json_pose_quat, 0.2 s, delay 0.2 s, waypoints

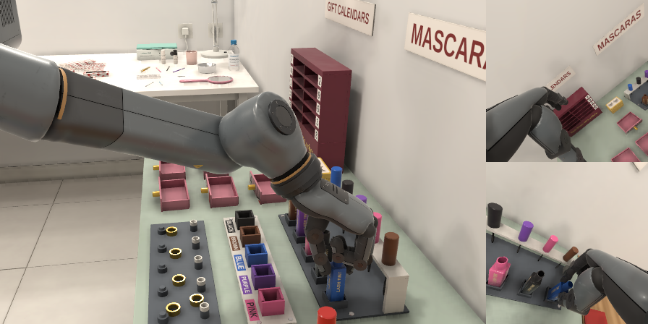R 636 -392 63, 0 0 -100, 96 -27 0, 5, tips 16 30 123, 25 59 125, 6 44 72, -13 40 64. L 543 113 392, 0 0 -100, -100 0 0, 96, tips 17 13 122, 29 -106 123, 6 -107 125, -18 -107 121. Base. Camera 442 -925 448, 11 91 -39, 99 -12 0
{"right": {"position": [0.636, -0.392, 0.063], "rotation": [0.002, 0.797, 0.603, 0.000], "gripper": 0.005, "thumb": [0.016, 0.030, 0.123], "index": [0.025, 0.059, 0.125], "middle": [0.006, 0.044, 0.072], "ring": [-0.013, 0.040, 0.064]}, "left": {"position": [0.543, 0.113, 0.392], "rotation": [0.000, 0.707, -0.707, 0.000], "gripper": 0.096, "thumb": [0.017, 0.013, 0.122], "index": [0.029, -0.106, 0.123], "middle": [0.006, -0.107, 0.125], "ring": [-0.018, -0.107, 0.121]}, "base": [0.000, 0.000, 0.000]}

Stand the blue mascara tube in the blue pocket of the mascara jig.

{"right": {"position": [0.636, -0.392, 0.078], "rotation": [0.001, 0.802, 0.598, 0.004], "gripper": 0.000, "thumb": [0.017, 0.039, 0.121], "index": [0.024, 0.049, 0.121], "middle": [0.006, 0.044, 0.068], "ring": [-0.013, 0.040, 0.062]}, "left": {"position": [0.543, 0.113, 0.393]}}
